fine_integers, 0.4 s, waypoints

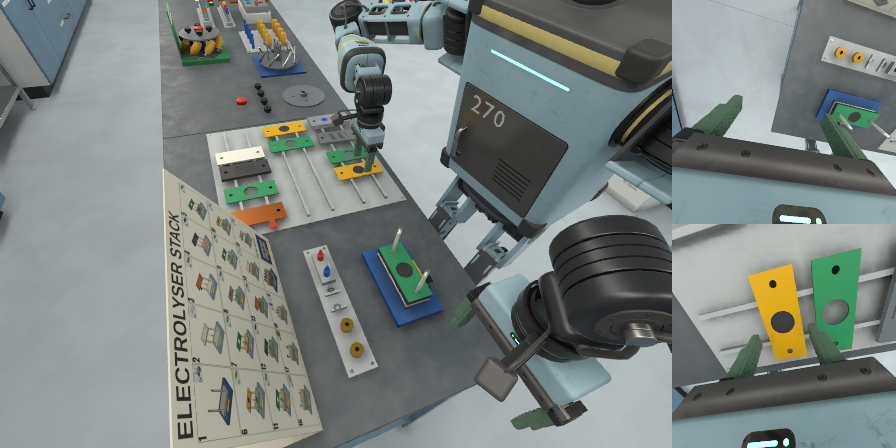R 266 -255 48, 1 0 -100, -15 -99 0, 65. L 474 336 226, 0 0 -100, -13 -99 0, 110. Base. Camera 713 333 619, -35 -54 -76, -88 48 6
26579,-25480,4841,-31322,2307,-110,6521,47428,33568,22644,-31322,2053,-6,11000,0,0,0

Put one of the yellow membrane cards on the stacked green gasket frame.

27264,-25672,1614,-31345,2310,-75,6521,47442,33572,22665,-31322,2053,-3,11000,1,-15,0
